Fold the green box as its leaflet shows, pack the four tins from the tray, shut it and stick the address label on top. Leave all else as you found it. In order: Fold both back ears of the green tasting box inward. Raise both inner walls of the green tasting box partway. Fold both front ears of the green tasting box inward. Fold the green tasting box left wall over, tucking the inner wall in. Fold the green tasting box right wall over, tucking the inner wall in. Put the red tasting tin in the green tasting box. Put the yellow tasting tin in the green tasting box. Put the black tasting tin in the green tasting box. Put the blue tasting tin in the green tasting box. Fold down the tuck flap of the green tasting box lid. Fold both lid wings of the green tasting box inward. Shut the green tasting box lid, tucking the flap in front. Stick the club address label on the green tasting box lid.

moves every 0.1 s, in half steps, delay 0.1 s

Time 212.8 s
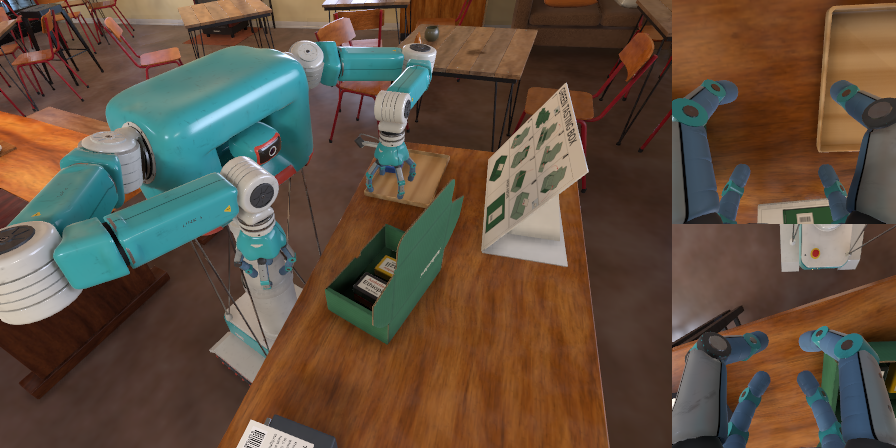C542 R455635371493600506599506510039t500474623i526500623m500526623r473500623e401575325 L524650460500600501468500595098t500556623i556500623m500444623r444500623e547598528

L529500594502494499500
L534500591502492499500
L537500592500492500500
L534500595500494500500
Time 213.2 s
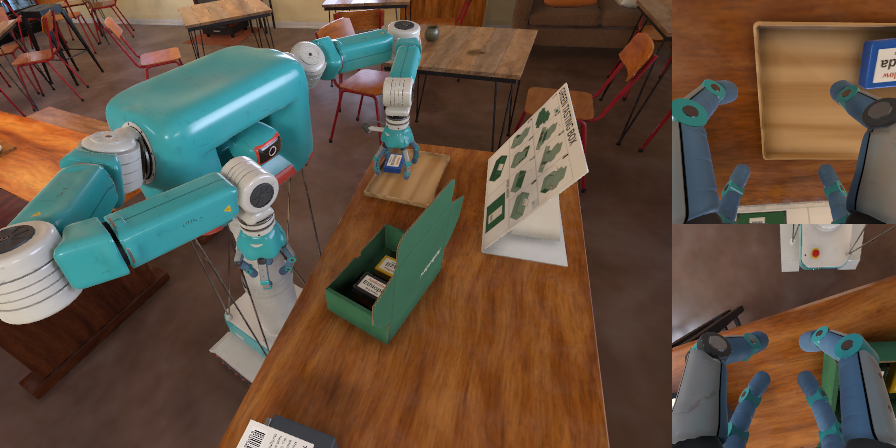C542 R455635371493600506599506510039t500474623i526500623m500526623r473500623e401575325 L530650480500600501463499593098t500556623i556500623m500444623r444500623e539589551

L529500598500494500500
L523500599500492500500
L514500600502492499500
L506498593502494499500
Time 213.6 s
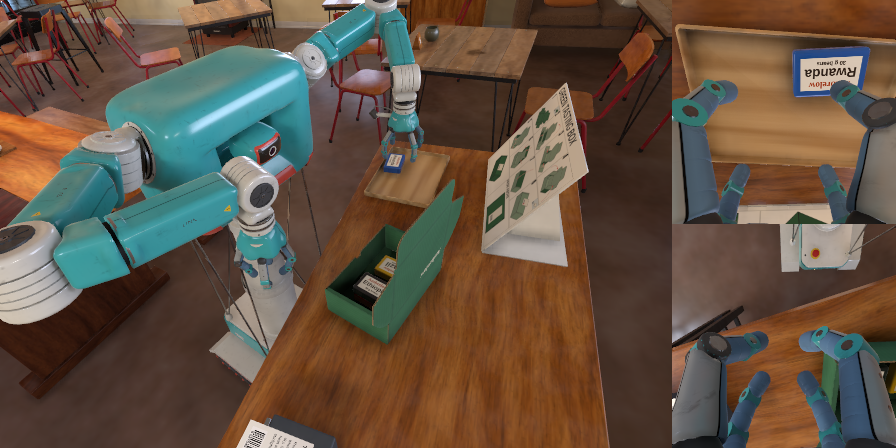C542 R455635371493600506599506510039t500474623i526500623m500526623r473500623e401575325 L536651502500600500458499591098t500556623i556500623m500444623r444500623e524571567

L502498558500496500500
hold
L501498502
hold
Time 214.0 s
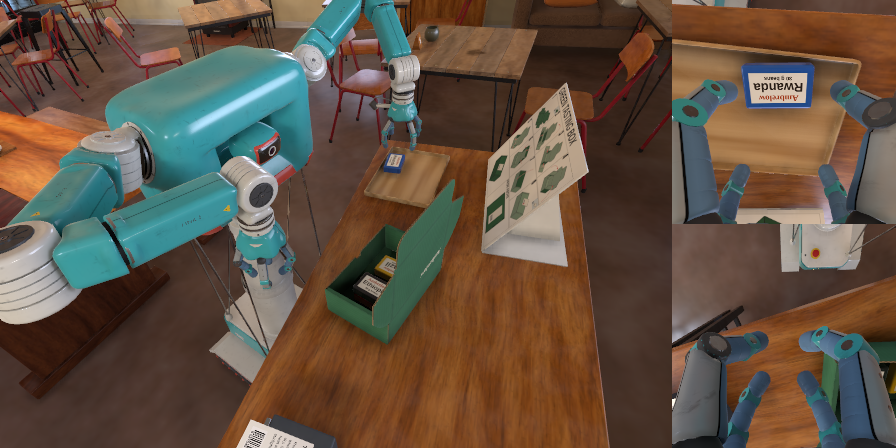C542 R454635371493600505599506510039t500474623i526500623m500526623r473500623e401575325 L537651514500600501455500589098t500556623i556500623m500444623r444500623e514559570

L496504500
L479538500
L464570501500498500500
L473568501
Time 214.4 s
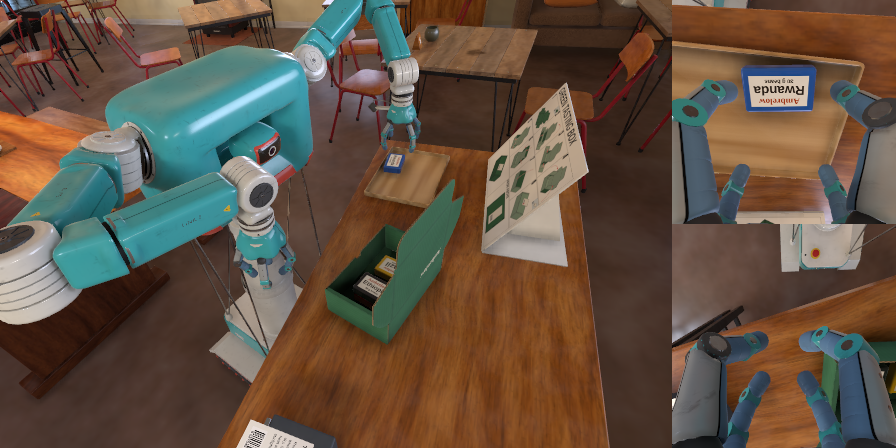C542 R454635371493600505599506510039t500474623i526500623m500526623r473500623e401575325 L535655514500600501455499589098t500556623i556500623m500444623r444500623e515561570

L489548501
L500530500
L504518500
L509508500
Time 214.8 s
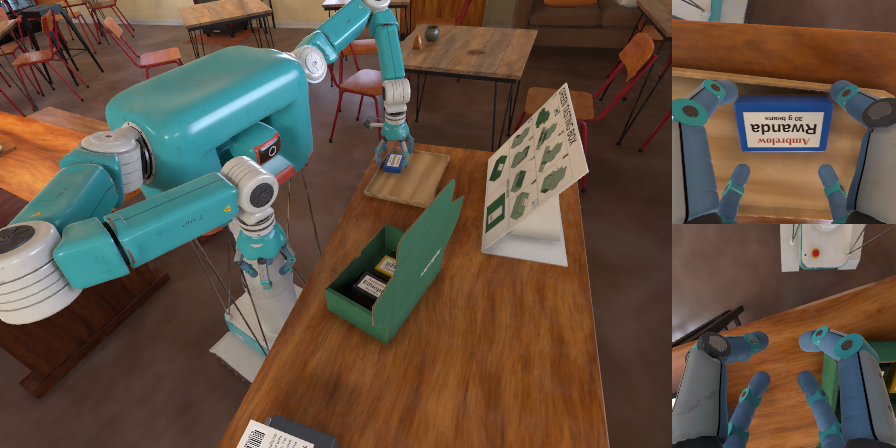C542 R454635371493600505599506510039t500474623i526500623m500526623r473500623e401575325 L532667514500600501454499589098t500556623i556500623m500444623r444500623e520569570

L514500497
L517496493
L515498494
L510500497
